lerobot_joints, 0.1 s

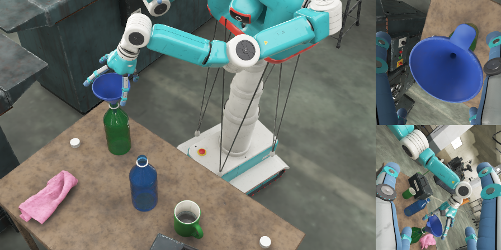R joints 38 19 9 133 82 -80 76, 383 -102 502, 28 96 -7, 95 -27 15, 126, tips 0 -73 123, 72 0 123, 0 72 123, -72 0 123. L joints 83 14 -37 46 -123 84 -146, 659 42 323, 33 -25 -91, -94 3 -35, 126, tips 0 82 118, 82 0 118, 0 -83 117, -82 0 118. Torso joints 479. Camera 1010 862 1167, -40 -51 -76, -82 58 5
{"right_j1.pos": 38.1, "right_j2.pos": 18.6, "right_j3.pos": 8.6, "right_j4.pos": 133.2, "right_j5.pos": 82.3, "right_j6.pos": -80.1, "right_j7.pos": 75.6, "right_grip.pos": 100, "right_thumb_x.pos": 0.0, "right_thumb_y.pos": -72.5, "right_thumb_z.pos": 123.2, "right_index_x.pos": 72.4, "right_index_y.pos": 0.0, "right_index_z.pos": 123.3, "right_middle_x.pos": 0.0, "right_middle_y.pos": 72.4, "right_middle_z.pos": 123.3, "right_ring_x.pos": -72.4, "right_ring_y.pos": 0.0, "right_ring_z.pos": 123.3, "left_j1.pos": 82.9, "left_j2.pos": 14.1, "left_j3.pos": -37.0, "left_j4.pos": 45.6, "left_j5.pos": -123.3, "left_j6.pos": 83.9, "left_j7.pos": -146.3, "left_grip.pos": 100, "left_thumb_x.pos": 0.0, "left_thumb_y.pos": 81.9, "left_thumb_z.pos": 118.1, "left_index_x.pos": 81.5, "left_index_y.pos": 0.0, "left_index_z.pos": 117.9, "left_middle_x.pos": 0.0, "left_middle_y.pos": -82.9, "left_middle_z.pos": 116.9, "left_ring_x.pos": -81.6, "left_ring_y.pos": 0.0, "left_ring_z.pos": 118.3, "t1.pos": 478.9}

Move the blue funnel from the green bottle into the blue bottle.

{"right_j1.pos": 38.1, "right_j2.pos": 18.6, "right_j3.pos": 8.6, "right_j4.pos": 133.2, "right_j5.pos": 82.3, "right_j6.pos": -80.1, "right_j7.pos": 75.6, "right_grip.pos": 100, "right_thumb_x.pos": 0.0, "right_thumb_y.pos": -72.5, "right_thumb_z.pos": 123.2, "right_index_x.pos": 72.3, "right_index_y.pos": 0.0, "right_index_z.pos": 123.3, "right_middle_x.pos": 0.0, "right_middle_y.pos": 72.3, "right_middle_z.pos": 123.3, "right_ring_x.pos": -72.3, "right_ring_y.pos": 0.0, "right_ring_z.pos": 123.3, "left_j1.pos": 81.7, "left_j2.pos": 12.7, "left_j3.pos": -38.1, "left_j4.pos": 43.2, "left_j5.pos": -123.7, "left_j6.pos": 80.7, "left_j7.pos": -147.3, "left_grip.pos": 100, "left_thumb_x.pos": 0.0, "left_thumb_y.pos": 80.9, "left_thumb_z.pos": 118.1, "left_index_x.pos": 80.5, "left_index_y.pos": 0.0, "left_index_z.pos": 117.9, "left_middle_x.pos": 0.0, "left_middle_y.pos": -80.9, "left_middle_z.pos": 117.9, "left_ring_x.pos": -80.7, "left_ring_y.pos": 0.0, "left_ring_z.pos": 118.3, "t1.pos": 478.9}
